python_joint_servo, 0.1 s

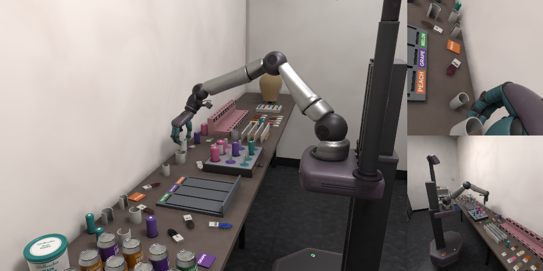R joints 31 51 34 68 11 50 -73, 675 -28 135, 1 0 -100, 57 82 0, 25, tips 15 27 124, 24 67 125, 6 66 125, -10 42 56, -22 41 51. Torso joints 561. Base. Camera 104 1250 642, 33 -89 -33, -94 -34 -3
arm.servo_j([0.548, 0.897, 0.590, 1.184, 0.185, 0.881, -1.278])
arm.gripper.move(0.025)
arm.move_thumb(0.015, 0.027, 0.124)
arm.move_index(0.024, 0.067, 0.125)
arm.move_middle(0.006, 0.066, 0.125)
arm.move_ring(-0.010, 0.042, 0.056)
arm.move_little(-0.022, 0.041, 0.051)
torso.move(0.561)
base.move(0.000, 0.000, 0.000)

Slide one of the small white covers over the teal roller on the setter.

arm.servo_j([0.585, 0.737, 0.549, 1.370, 0.239, 0.724, -1.110])
arm.gripper.move(0.010)
arm.move_thumb(0.016, 0.043, 0.120)
arm.move_index(0.023, 0.058, 0.123)
arm.move_middle(0.006, 0.059, 0.123)
arm.move_ring(-0.011, 0.043, 0.055)
